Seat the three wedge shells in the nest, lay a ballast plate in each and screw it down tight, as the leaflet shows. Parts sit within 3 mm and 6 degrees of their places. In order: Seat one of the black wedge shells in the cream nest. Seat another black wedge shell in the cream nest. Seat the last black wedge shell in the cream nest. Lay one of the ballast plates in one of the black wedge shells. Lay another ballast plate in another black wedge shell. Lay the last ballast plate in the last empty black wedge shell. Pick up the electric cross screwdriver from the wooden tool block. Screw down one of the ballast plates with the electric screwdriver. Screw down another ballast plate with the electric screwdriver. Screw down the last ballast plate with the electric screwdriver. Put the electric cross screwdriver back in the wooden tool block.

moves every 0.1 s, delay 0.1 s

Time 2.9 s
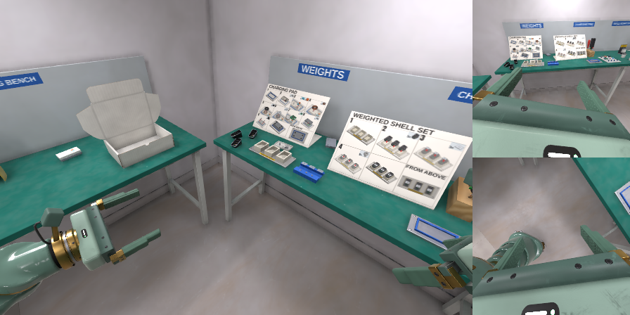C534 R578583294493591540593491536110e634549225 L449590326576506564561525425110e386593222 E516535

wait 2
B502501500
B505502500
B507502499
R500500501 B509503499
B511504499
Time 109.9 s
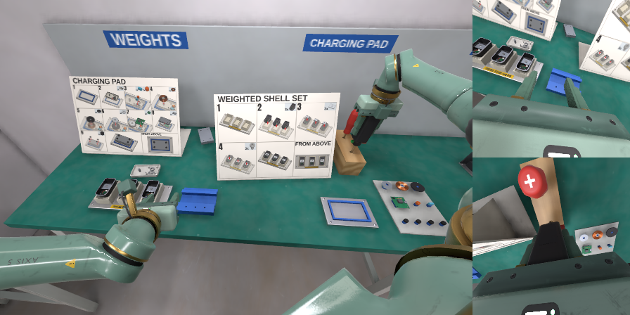C543 R607606386498600499600502494042e606547314 L451612327494554584600500507054e393551256 E471544

hold
R500501500
R501501501
hold
hold
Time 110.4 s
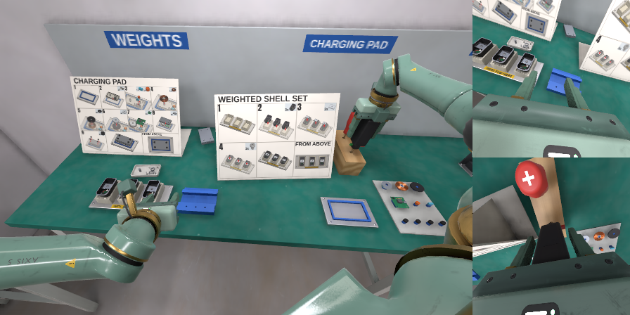C543 R607607387498600500600502494066e606548315 L451612327494554584600500507054e393551257 E471544

hold
hold
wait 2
R500492499
R500482499
R500471500
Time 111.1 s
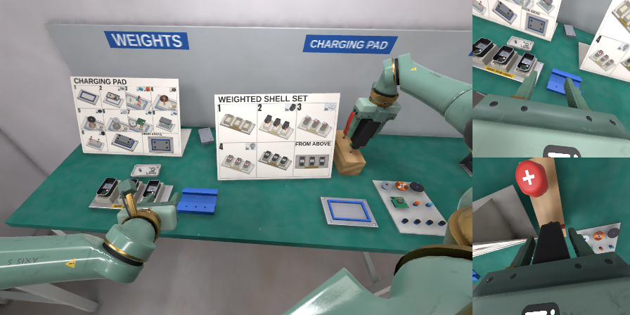C543 R607606387498600500600502493066e607547315 L451612327494554584600500507054e393551257 E471544

R500462499
R500456494
R500457487
R499468472
R497481459
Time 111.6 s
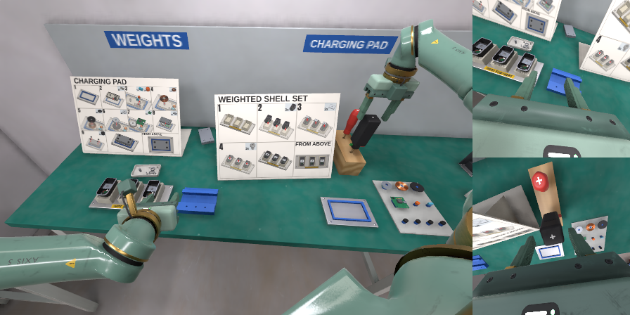C543 R607586385498600501600502493066e609541313 L451612327494554584600500507054e394551257 E471544

R497488455
R497490459
R498493469499500500500
R498496480
R499498490
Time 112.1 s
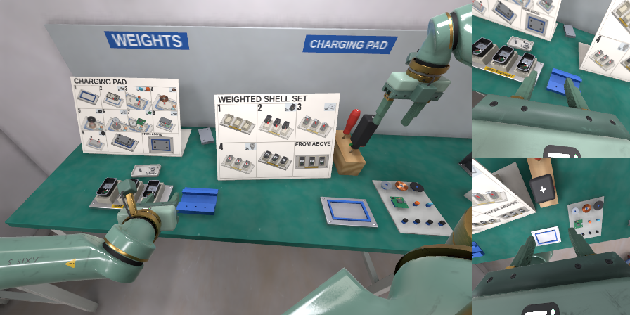C543 R606579365499600501600501493066e622536295 L451612327494554584600500507054e393551257 E471544

hold
hold
R500500499
hold
hold
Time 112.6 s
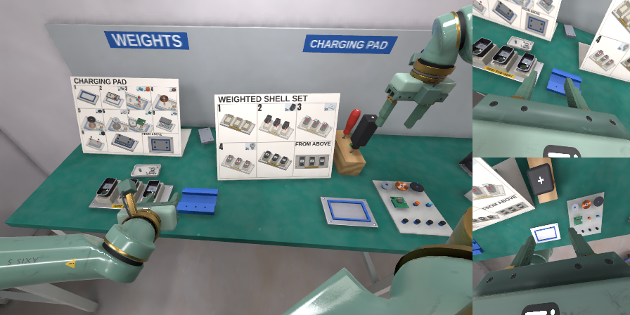C543 R605578362499600500600501493066e623535293 L451612327494554584600500507054e393551257 E471544

hold
hold
hold
hold
hold
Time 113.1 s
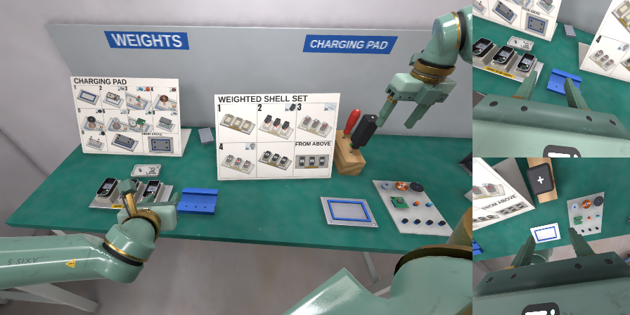C543 R606579362499600500600501493066e623535293 L451612327494554584600500507054e393551257 E471544

done
